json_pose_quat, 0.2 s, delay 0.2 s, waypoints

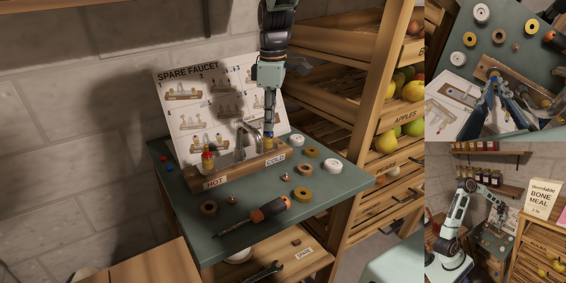R 531 -33 125, 1 0 -100, -70 71 -1, 12. Base. Camera 24 357 474, 78 -32 -54, -43 -90 -8
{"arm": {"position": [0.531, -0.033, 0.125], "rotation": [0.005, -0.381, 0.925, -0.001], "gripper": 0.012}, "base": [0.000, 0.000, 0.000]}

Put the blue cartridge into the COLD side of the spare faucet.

{"arm": {"position": [0.531, -0.033, 0.115], "rotation": [0.005, -0.383, 0.924, -0.002], "gripper": 0.000}}
